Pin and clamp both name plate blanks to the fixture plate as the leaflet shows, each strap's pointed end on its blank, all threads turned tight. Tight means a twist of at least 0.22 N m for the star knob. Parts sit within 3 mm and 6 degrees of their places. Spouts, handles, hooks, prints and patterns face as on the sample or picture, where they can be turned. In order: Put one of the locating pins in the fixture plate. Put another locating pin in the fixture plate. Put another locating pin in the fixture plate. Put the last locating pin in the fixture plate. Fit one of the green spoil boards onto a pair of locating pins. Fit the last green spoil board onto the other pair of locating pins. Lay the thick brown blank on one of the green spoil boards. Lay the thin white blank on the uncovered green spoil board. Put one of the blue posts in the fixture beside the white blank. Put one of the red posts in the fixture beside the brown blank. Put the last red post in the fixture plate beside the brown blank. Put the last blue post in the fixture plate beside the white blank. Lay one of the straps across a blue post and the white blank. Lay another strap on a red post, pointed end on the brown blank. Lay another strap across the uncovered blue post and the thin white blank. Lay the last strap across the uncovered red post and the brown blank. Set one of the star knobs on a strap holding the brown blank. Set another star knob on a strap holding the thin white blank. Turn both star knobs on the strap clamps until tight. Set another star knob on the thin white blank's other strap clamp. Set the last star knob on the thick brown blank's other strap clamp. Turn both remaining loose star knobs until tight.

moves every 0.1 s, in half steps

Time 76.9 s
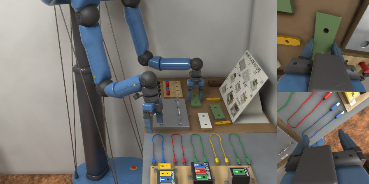C526 R512709589510599490451496413094e453683645 L577740711500600500400500505055e505683746

hold
hold
hold
L498488499
L495472496
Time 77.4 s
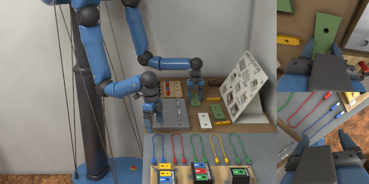C526 R512709589510599490451496413094e453683645 L577739711500600500400500505055e505683746

L482452486
L467436476
L452428465
L442430457
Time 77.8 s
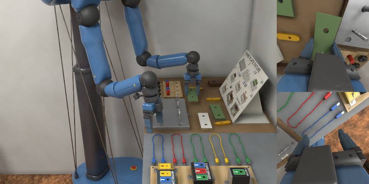C526 R512709589510599490451496413094e453683645 L570727706501600500400501505055e502684746

L435440452498498499500
L430452445495498496500
L425470441495500496500
L419486439496500498500
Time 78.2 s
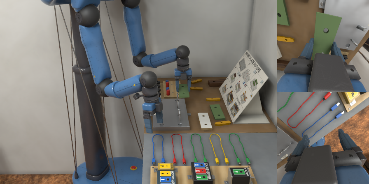C526 R512710589510599490451496413094e453683645 L555716694504600498400504504055e497684746

L417498438
L417504438498500504500
L417508440500500504500
L418512441502500505500
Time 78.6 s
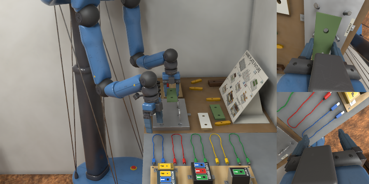C526 R512709589510599490451496413094e453683645 L537716681503600497400503504055e493685745

L427516446503498503500
L439518458503498503500
L463518474
L486518488
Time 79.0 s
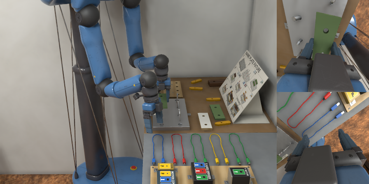C526 R512710589510599490451496413094e453683645 L525720672501600500400501503055e492684742

L497512497
hold
hold
hold
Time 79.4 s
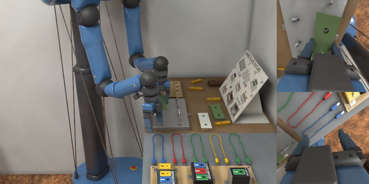C526 R512709589510599490451496413094e453683645 L524722672500600499400500503055e492684742

L498502499502500501500
L499506497
L501508498502502501500
L500510500
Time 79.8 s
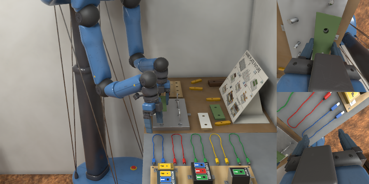C526 R512709589510599490451496413094e453683645 L524723671500600501400500504055e492684742

L500510500
L499510502
L499510502
L500510500
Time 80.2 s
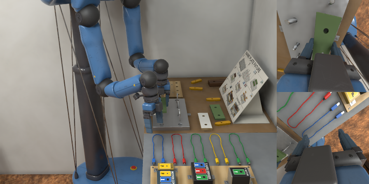C526 R512709589510599490451496413094e453683645 L524726671500600501400500504055e492684742

L500510500
L500510500
L500510500
L500510500
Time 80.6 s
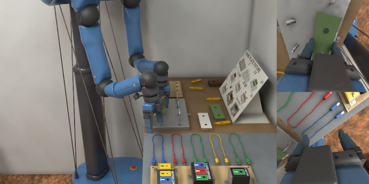C526 R512709589510599490451496413094e453683645 L524728671500600501400500504055e492684742

L500510500
L500510500
L500510500
L500510500
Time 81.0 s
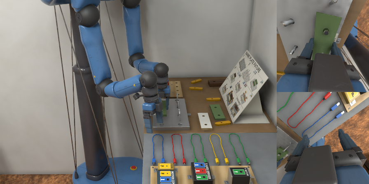C526 R512709589510599490451496413094e453683645 L524731671500600501400500504055e492684743

L500510500
L499510502
L499510502
L500510500
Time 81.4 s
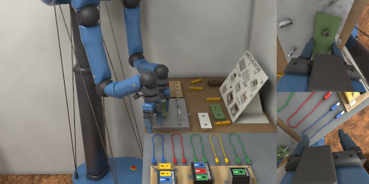C526 R512709589510599490451496413094e453683645 L524733671500600501400500504055e492685743

L500510500
L500508500
L500506500500500500513
hold
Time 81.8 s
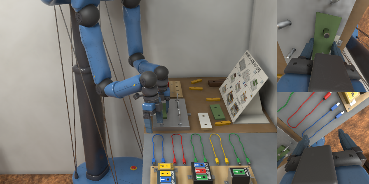C526 R512709589510599490451496413094e453683645 L524735671500600500400500504056e492685743

hold
L500500500
hold
hold
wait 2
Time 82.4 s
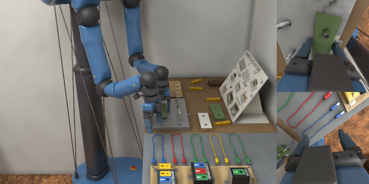C526 R512709589510599490451496413094e453683645 L524735671500600501400500504068e492685743

L500486500
L502474501500500500506
L519472501
L543476500500498500500
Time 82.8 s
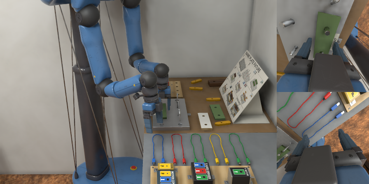C526 R512709589510599490451496413094e453683645 L526731671500600501400500504068e492684743

L571486501
L594496502
L608502501
L610504502500498500500
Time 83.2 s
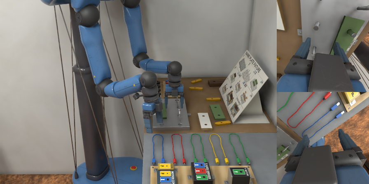C526 R512709589510599490451496413094e453683645 L545729672499600501400499503074e500682736

L608506501
L607506503
L609506504499498497500
L610506502
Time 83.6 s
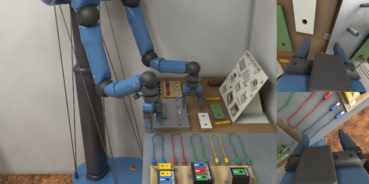C526 R512709589510599490451496413094e453683645 L569731672499600500400499502074e513677729

L610506502
L608506501
L601506501501498498500
L592504501
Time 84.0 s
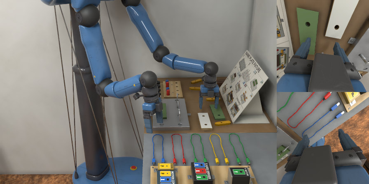C526 R512709589510599490451496413094e453683645 L592732673499600500400499501074e530667721

L567502500
L541500500
L517500501
L504500500
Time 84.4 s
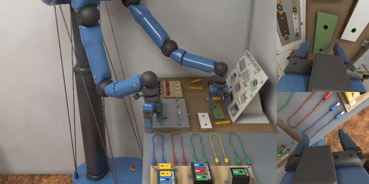C526 R512710589510599490451496413094e453683645 L603733673499600501400499501074e539659718

hold
hold
L498506499
L498516499498500499500
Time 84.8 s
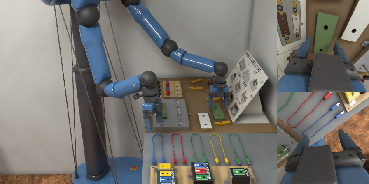C526 R512709589510599490451496413094e453683645 L603734673500600501400500501074e539659718

L500524500
L499528502
L500522500
L500516500
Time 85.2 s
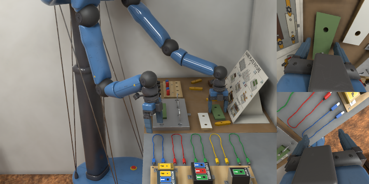C526 R512709589510599490451496413094e453683645 L603739673500600500400500501074e540657717

hold
hold
hold
L497500501500498500469
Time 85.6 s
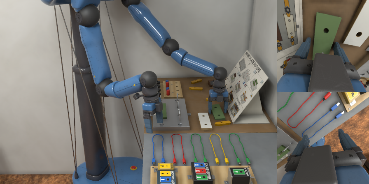C526 R512709589510599490451496413094e453683645 L603740673500600500400500501074e540657717

hold
L500500500
hold
hold
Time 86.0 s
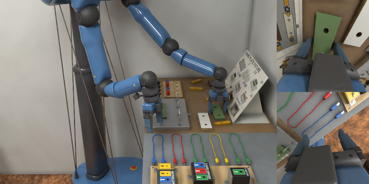C526 R512709589510599490451496413094e453683645 L603740673500600500400500500064e540657717

L500500500
hold
hold
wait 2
L498490499
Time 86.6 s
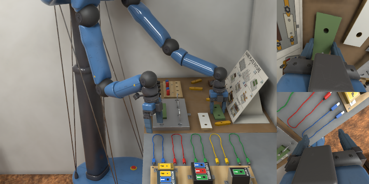C526 R512709589510599490451496413094e453683645 L603740673500600500400500500055e540657717

L492478499
L470468499500502500500
L446462499
L424462497
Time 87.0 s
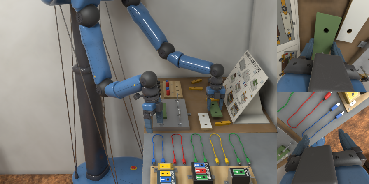C526 R513710589510599490451496413094e453683645 L597734673500600500400500500055e533664720

L411464496500502500500
L404468497
L404470497
L406472496
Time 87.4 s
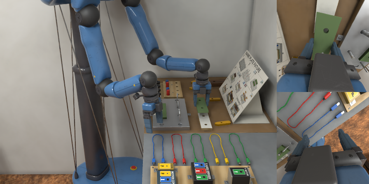C526 R512709589510599490451496413094e453683645 L577727672501600499400501501055e518675726

L406472496499502502500
L406472496
L408474497500502500500
L422482496502502501500
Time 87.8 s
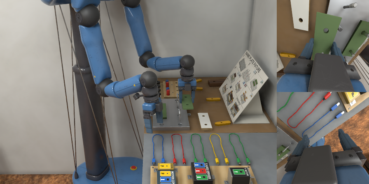C526 R512709589510599490451496413094e453683645 L557721671501600499400501503055e506680731

L441492497
L467506497
L487516499
hold
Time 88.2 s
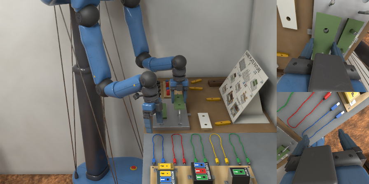C526 R512709589510599490451496413094e453683645 L548721670500600500400500503055e502681733

L500502500
hold
hold
L500502500
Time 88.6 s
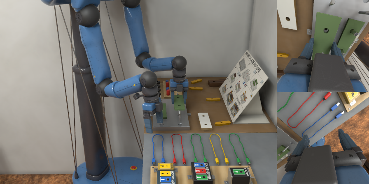C526 R512709589510599490451496413094e453683645 L548722670500600500400500503055e502681733

L498506499500502500500
L498510499
L500510500
L499510502
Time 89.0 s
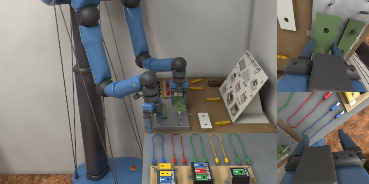C526 R512710589510599490451496413094e453683645 L548724670500600500400500504055e502681734

L499510502
L500510500
L500510500
L500510500
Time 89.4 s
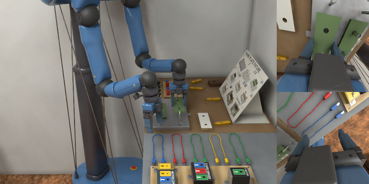C526 R512709589510599490451496413094e453683645 L548726670500600500400500504055e502682734

L500510500
L500510500
L499510502
L499510502
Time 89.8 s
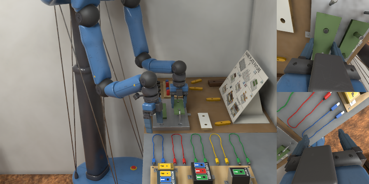C526 R512709589510599490451496413094e453683645 L548729670500600500400500504055e501682734

L500510500
L500508500
L500508500
L498510499
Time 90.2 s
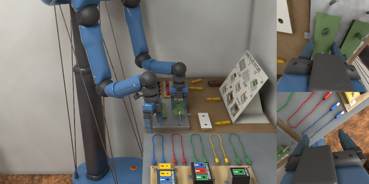C526 R512709589510599490451496413094e453683645 L548731670500600500400500504055e501682735

L498510499
L500510500
L500510500
L500510500
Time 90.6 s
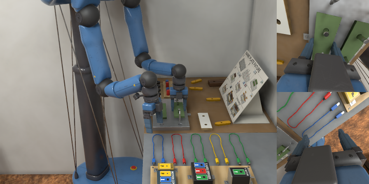C526 R512709589510599490451496413094e453683645 L548733670500600500400500504055e501682735

L500510500
L500506500500500500513
hold
hold
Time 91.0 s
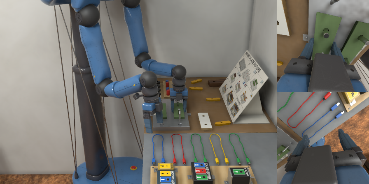C526 R512709589510599490451496413094e453683645 L548735670500600500400500504060e501682735

hold
hold
hold
hold
L499484502500498500500
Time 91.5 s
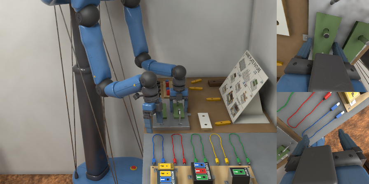C526 R512709589510599490451496413094e453683645 L548734670500600500400500504068e501682735

L503468503500496500506
L515456517500486500500
L528450533500476500500
L544460555500468500500
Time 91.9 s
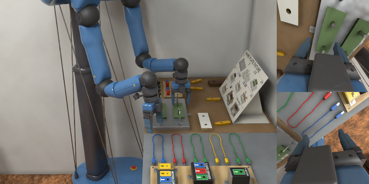C526 R512710589510599490451497413094e453683645 L552725675500600499400500491074e502682736

L559476572500466500500
L567490579500464500500
L568496582502464501500
L568498582502464501500
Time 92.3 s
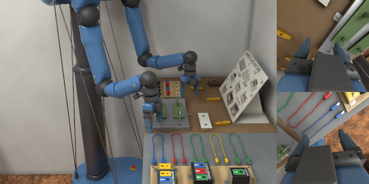C526 R512709589510599490451496413094e453683645 L567722693500600500407500464074e505682740

L569500580501462498500
L569500580501462498500
L570498583500462500500
L570498583500462500500
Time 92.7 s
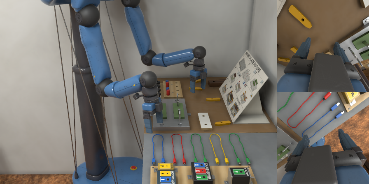C526 R512709589510599490451497413094e453683645 L582722711500600499421499438074e510681743

L568500582503462499500
L571498581503462499500
L569498580501462498500
L568498582501464498500
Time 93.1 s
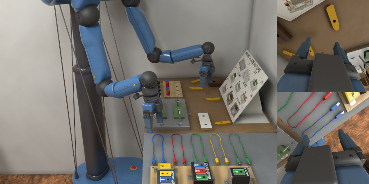C526 R512710589510599490451496413094e453683645 L597722729500600500442500418074e519679747

L570500583500464500500
L571498581500462500500
L569498580501462498500
L567498579501464498500
